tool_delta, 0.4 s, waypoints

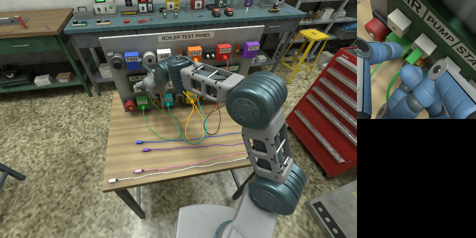R -127 488 606, -37 74 56, 93 25 28, 6, tips 0 -39 157, -23 0 98, 0 -14 135, -2 0 151. Base. Head 9 50. Camera 697, 0 76 65, 100 0 0

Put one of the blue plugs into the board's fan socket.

R473481457522490474505t500500501i500500500m500504505r504500497 B500500500 E496498
